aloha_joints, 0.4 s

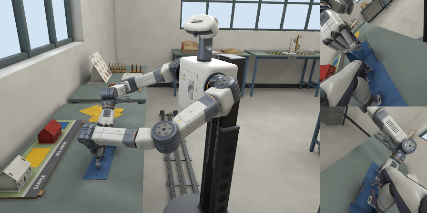R joints 59 42 -65 106 76 -60 -12, 516 -72 89, 2 3 -100, 38 93 4, 4, tips 18 33 106, 18 61 107, 6 43 74, -10 40 66, -21 39 60. L joints 66 13 -72 55 101 -78 -81, 582 10 15, 0 0 -100, 40 91 0, 44, tips 14 -7 123, 14 -89 124, 6 -44 74, -10 -40 66, -21 -39 60. Torso joints 691. Base. Camera 721 1020 673, -37 -86 -36, -92 39 2
[1.151, 0.232, -1.256, 0.956, 1.757, -1.357, -1.407, 0.46, 0.014, -0.007, 0.123, 0.014, -0.089, 0.124, 0.006, -0.044, 0.074, -0.010, -0.040, 0.066, -0.021, -0.039, 0.060, 1.022, 0.730, -1.137, 1.843, 1.331, -1.046, -0.217, 0.04, 0.018, 0.033, 0.106, 0.018, 0.061, 0.107, 0.006, 0.043, 0.074, -0.010, 0.040, 0.066, -0.021, 0.039, 0.060, 0.691, 0.000, 0.000, 0.000]

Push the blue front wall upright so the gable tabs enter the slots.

[1.138, 0.221, -1.261, 0.930, 1.755, -1.352, -1.424, 0.30, 0.015, -0.015, 0.123, 0.016, -0.087, 0.124, 0.006, -0.044, 0.074, -0.010, -0.040, 0.066, -0.022, -0.039, 0.059, 1.116, 0.655, -1.072, 1.548, 1.583, -1.176, -0.416, 0.04, 0.018, 0.033, 0.106, 0.018, 0.061, 0.108, 0.006, 0.043, 0.074, -0.010, 0.040, 0.067, -0.020, 0.039, 0.059, 0.690, 0.000, 0.000, 0.000]
